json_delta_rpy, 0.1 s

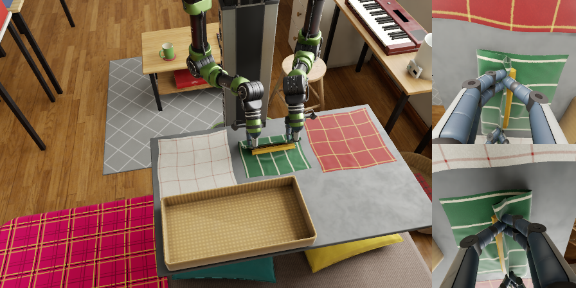R 437 -84 47, 0 0 -100, -100 1 0, 0, tips 0 -6 146, 12 5 148, -12 5 147. L 437 80 47, 0 0 -100, 100 -1 0, 0, tips 0 6 146, 12 -4 147, -12 -5 148. Base. Camera 1273 -304 1115, -63 5 -78, 15 99 -5

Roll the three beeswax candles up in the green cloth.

{"right": {"position": {"x": -1.2, "y": 0.0, "z": 0.4}}, "left": {"position": {"x": -0.7, "y": 0.3, "z": 0.3}}}
